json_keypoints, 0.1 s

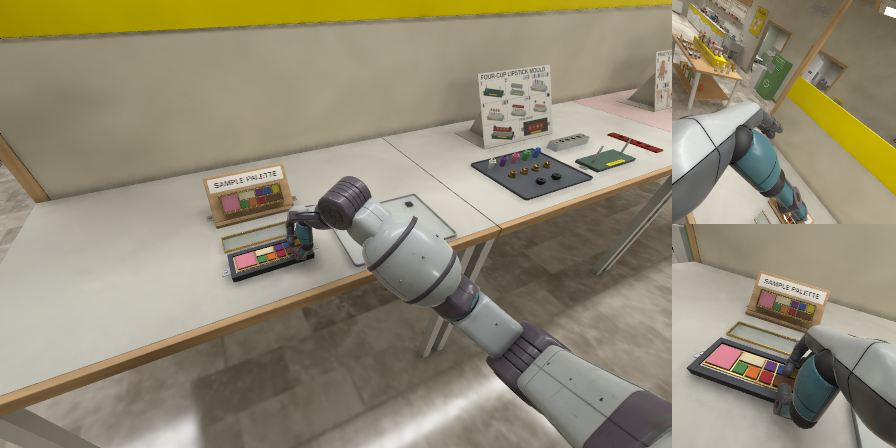R 751 -141 23, 1 32 -95, 100 -2 0, 6, tips 24 38 134, 27 73 136, 9 56 78. L 621 100 580, 76 -48 -44, -53 -85 0, 119, tips 21 14 152, 30 -130 154, 6 -130 154. Head -23 40. Camera 209 -33 565, 70 -30 -65, -39 -92 0
{"right": {"points": [749.6, -179.0, 136.5, 737.6, -140.9, 22.6, 763.7, -141.4, 22.7], "thumb": [24.2, 38.3, 133.9], "index": [27.1, 73.4, 136.1], "middle": [8.8, 56.2, 78.3]}, "left": {"points": [529.0, 157.2, 632.6, 583.7, 40.8, 580.5, 657.4, 158.7, 580.2], "thumb": [21.4, 13.5, 151.9], "index": [29.9, -129.6, 153.6], "middle": [5.8, -130.1, 154.5]}, "head": [-0.397, 0.701]}

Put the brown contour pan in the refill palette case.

{"right": {"points": [749.7, -178.9, 136.5, 740.7, -140.9, 22.5, 760.7, -141.2, 22.6], "thumb": [25.0, 44.3, 131.3], "index": [28.0, 67.5, 133.4], "middle": [8.9, 56.2, 78.2]}, "left": {"points": [528.9, 157.1, 632.7, 583.6, 40.8, 580.6, 657.3, 158.6, 580.2], "thumb": [21.3, 13.5, 151.9], "index": [29.9, -129.5, 153.6]}}
